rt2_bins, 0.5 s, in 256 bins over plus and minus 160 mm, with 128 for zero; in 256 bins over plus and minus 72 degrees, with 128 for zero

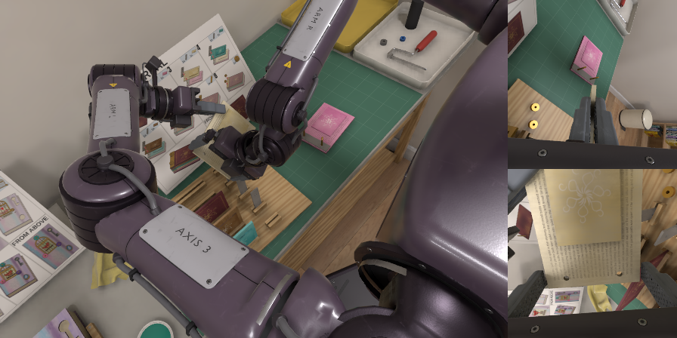R 501 44 210, 71 20 -67, -65 -19 -74, 110. L 571 -51 242, -37 -71 -60, -71 -20 67, 4. Base. Camera 118 250 831, 41 -33 -85, -77 -63 -13

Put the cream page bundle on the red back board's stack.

0 128 128 128 128 128 128 46 128 128 128 129 128 128 194 128 128 128
